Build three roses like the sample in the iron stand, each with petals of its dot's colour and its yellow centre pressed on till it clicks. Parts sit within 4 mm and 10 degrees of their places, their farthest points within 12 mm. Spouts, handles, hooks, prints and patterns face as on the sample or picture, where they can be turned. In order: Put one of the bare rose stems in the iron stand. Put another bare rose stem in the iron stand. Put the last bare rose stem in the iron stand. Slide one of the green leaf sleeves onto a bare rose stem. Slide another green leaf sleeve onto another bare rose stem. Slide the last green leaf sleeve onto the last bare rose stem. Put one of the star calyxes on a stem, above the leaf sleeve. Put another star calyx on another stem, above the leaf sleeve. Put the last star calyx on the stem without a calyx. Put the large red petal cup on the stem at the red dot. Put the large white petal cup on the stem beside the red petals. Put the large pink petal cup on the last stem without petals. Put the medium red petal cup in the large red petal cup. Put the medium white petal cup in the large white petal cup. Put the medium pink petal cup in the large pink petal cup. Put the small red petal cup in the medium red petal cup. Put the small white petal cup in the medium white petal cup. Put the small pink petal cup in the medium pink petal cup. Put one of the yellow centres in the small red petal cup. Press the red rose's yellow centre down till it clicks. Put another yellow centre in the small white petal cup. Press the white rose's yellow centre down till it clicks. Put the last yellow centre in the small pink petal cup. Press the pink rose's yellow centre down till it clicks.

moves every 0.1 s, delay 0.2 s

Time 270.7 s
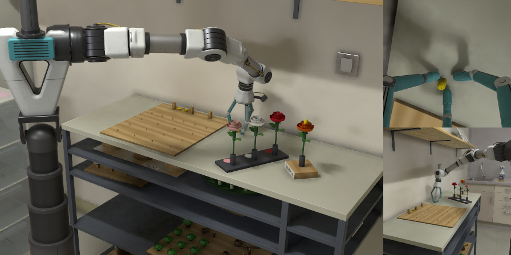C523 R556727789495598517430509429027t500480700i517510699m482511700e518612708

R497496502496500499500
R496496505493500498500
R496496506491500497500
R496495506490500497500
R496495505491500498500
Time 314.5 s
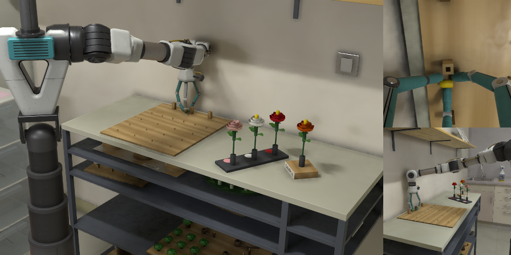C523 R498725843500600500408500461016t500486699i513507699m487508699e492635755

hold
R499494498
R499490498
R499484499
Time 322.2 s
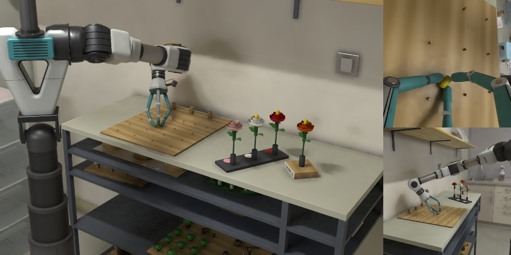C523 R468724796503579439415469457014t500486699i511506698m488508699e488640757

Rt500503500i499499500
hold
hold
hold
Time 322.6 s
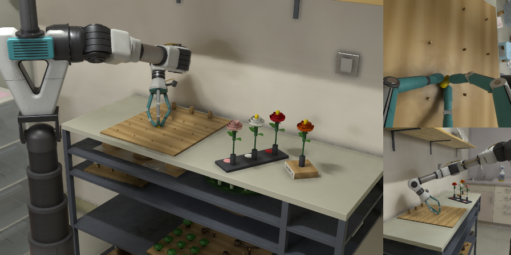C523 R468724796503579439415469457011t500487699i508505698m489508699e488640757

R499496499
R500493498m502495499
R502490495505500500500e513488491
R506489491511500500500e526482479
R510490485518500501500
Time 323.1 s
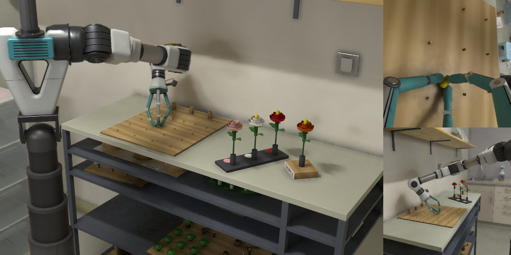C523 R469723796503579439415469457011t500487699i508505698m489507700e489639757

R513492481522500501500
R514495478524500502500
R515496478524500501500
R515497477524500501500
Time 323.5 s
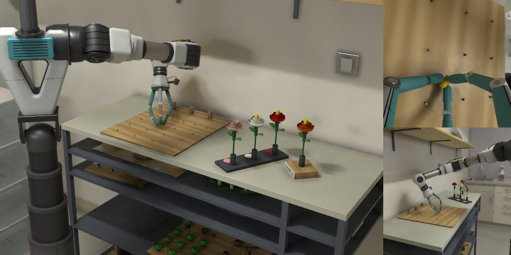C523 R472721793503590456415478451011t500487700i508505698m489507700e503630742

R515497477524500501500
R515498477525500502500
R515499477525500502500
R515499478525501502500
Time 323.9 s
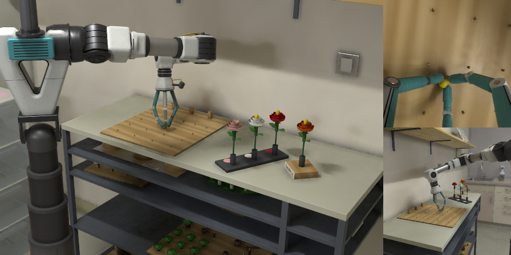C523 R478721788502598482416492447011t500487700i508505698m489507700e514617722

R514500478525500501500
R515500478525500501500
R514501477524500501500
R513501479523500502500
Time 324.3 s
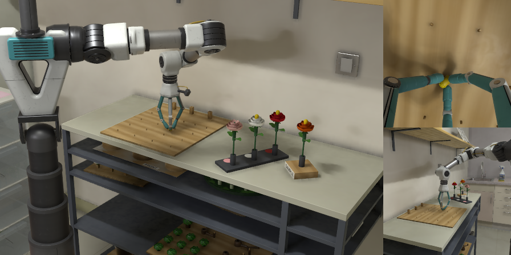C523 R483722783500599511416506447011t500487700i508505698m489507700e518601705

R511502482520500502500
R508502486516500501500
R505502489512500501500
R503503492
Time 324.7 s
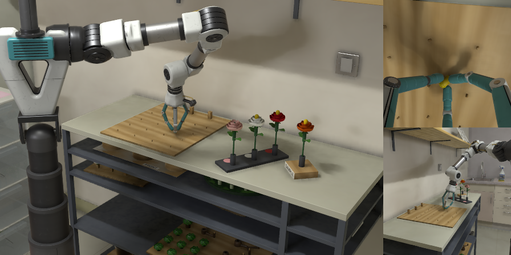C523 R488722778499593536415518450011t500487700i508505698m489507700e517591694

R501504495
R501503497498500500500
R499501499494500499500
R499499499491500499500
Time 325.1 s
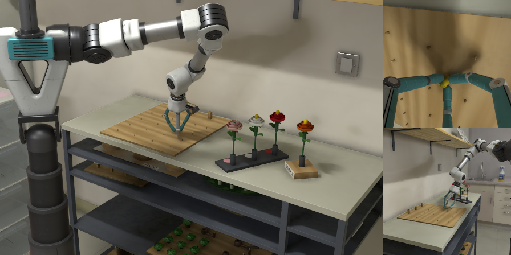C523 R489723776498590543415521451011t500487700i508505698m489507700e517590692

R498499499490500499500
R498499499490500500500
R498499499491500500500
R498500499491500500500
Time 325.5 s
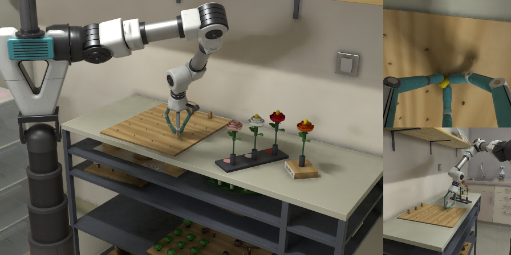C523 R490723775499594535415518450011t500487700i508505698m488507700e517590695

R498500499490500500500
R498500500490500500500
R498499500491500500500
R498499500493500500500
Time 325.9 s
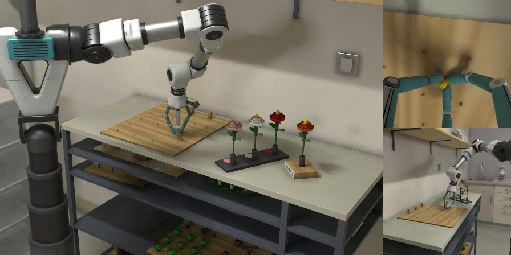C523 R490724775499597524415512448011t500487700i508505698m488507700e517592698

hold
hold
hold
hold
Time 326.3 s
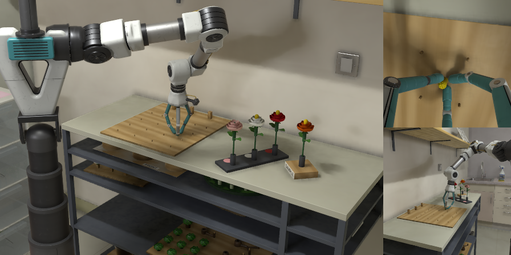C523 R490724774499599517415508447011t500487700i508505698m488507700e517594700

hold
hold
R498500500
hold
hold
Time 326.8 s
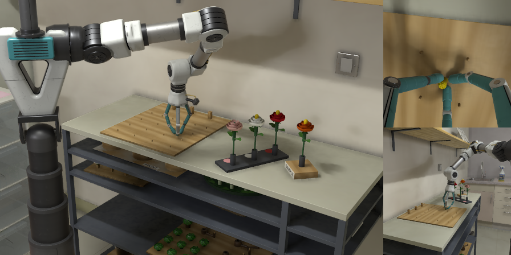C523 R490724774499599517415508447011t500487700i508505698m488507700e517594700

hold
Rt500502499m502497499
Rt500501500m501499500
Rt500499500m499500500
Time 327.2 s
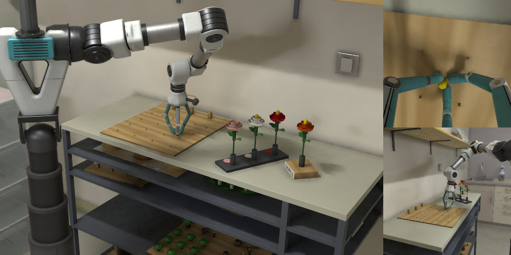C523 R489724775499599517415508447011t500487699i508505698m488507700e518594700

Rt500499500i501501500m499501500
Rt500498500i502501500m498501500
Rt500497500i503502500m498501500
Rt500494500i506503501m495503500
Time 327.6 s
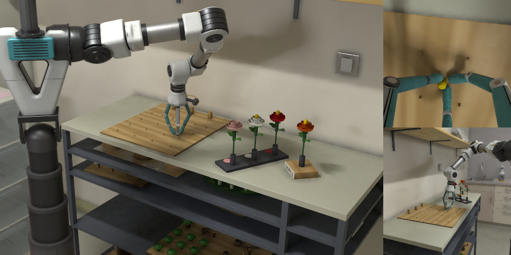C523 R489724775499599517415508447014t500485700i509505698m487508700e518594700

Ri506504501
Ri505503501
Ri503502501
hold
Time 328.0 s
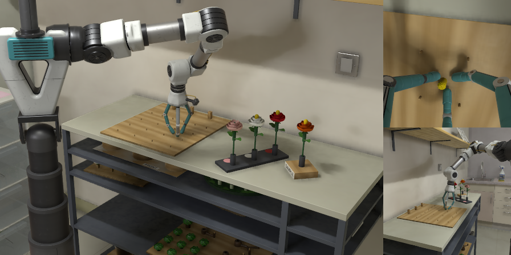C523 R489724775499599517415508447026t500479700i515509699m482510700e518594700

R498498500498500499500
R498498502496500499500i501500500
R498497505493500499500
R499497507491500500500
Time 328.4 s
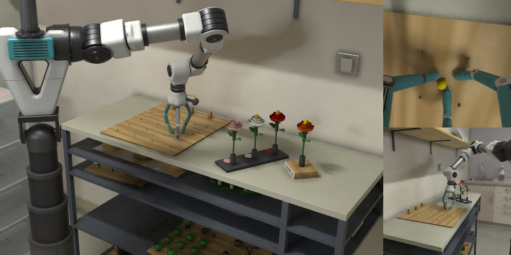C523 R489724775499599515416508447028t500479700i517510699m482511700e518595701

R498496507490500500500
R499496506491500500500
R498497504493500499500
R499497502495500499500
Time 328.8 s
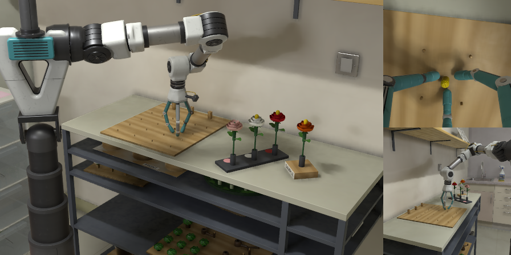C523 R489723776499600505415502447029t500479700i518510699m482511700e518600705

R498498501
R499498500
hold
hold
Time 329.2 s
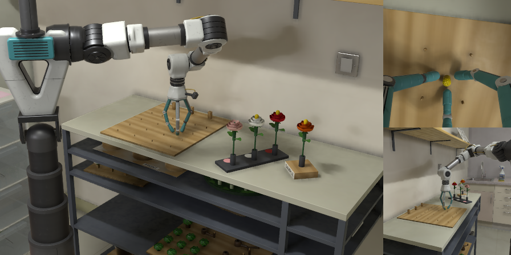C523 R489723777500600500415500447029t500479700i518510699m482511700e518602707

hold
Rt500503500i498499500m503498500
Rt500505500i496498500m505497500
Rt500505500i496498500m505497500
Rt500505500i496498500m505497500
Rt500505500i496498500m505497500
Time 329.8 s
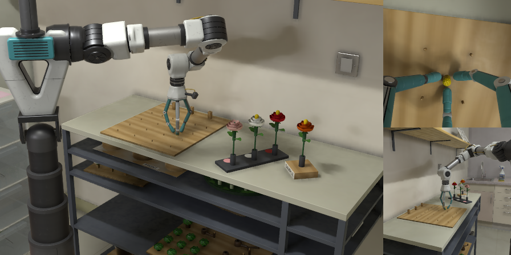C523 R489723777500600500415500447018t500485700i514508699m487508700e518602707

Rt500505500i496498500m505497500
Rt500501500i496498500m505497499
Rt500502499i498499499m503498498
Rt500506497i493496497m508495496
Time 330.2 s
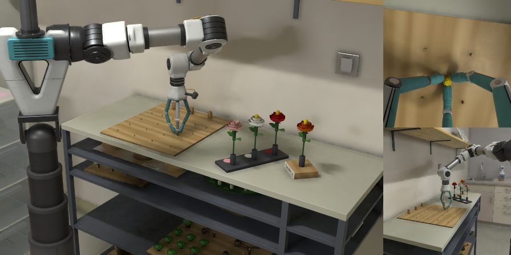C523 R489723777500600500415500447011t500488700i511507700m490506700e518602707

Rt500510496i489494495m511493495
Rt500509497i490494496
hold
Rt500505499i494496498m508494497
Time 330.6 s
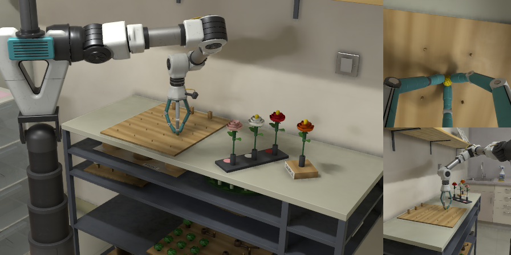C523 R489723777500600500415500447009t500489699i510506699m491506699e518602707

hold
hold
R499492499t500506498m507495497
R500485498
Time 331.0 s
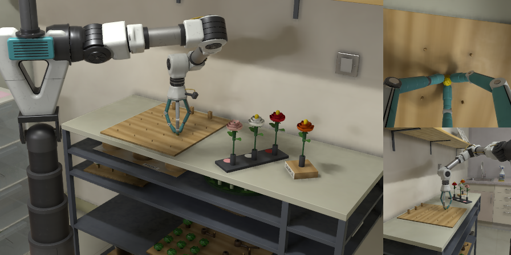C523 R489723777500600500415500447010t500488699i511506699m491506699e518602707

R504474492
R511467483
R521463470
R529463459
